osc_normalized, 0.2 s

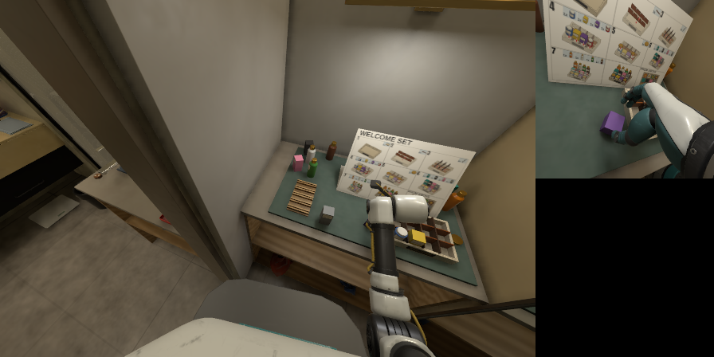R 502 -343 116, 11 11 -99, 75 -66 1, 57, tips 15 10 125, 24 83 126, 7 83 126, -10 40 66, -21 39 59. Base. Camera 69 12 717, 65 13 -75, 20 -98 0

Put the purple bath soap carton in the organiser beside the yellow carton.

[0.005, -0.001, -0.007, -0.029, 0.017, 0.299, -0.19, 0.000, 0.000, 0.000, 0.000, 0.000, 0.000, 0.000, 0.000, 0.000, 0.000, 0.000, 0.000, 0.000, 0.000, 0.000, 0.000, 0.000, 0.000]
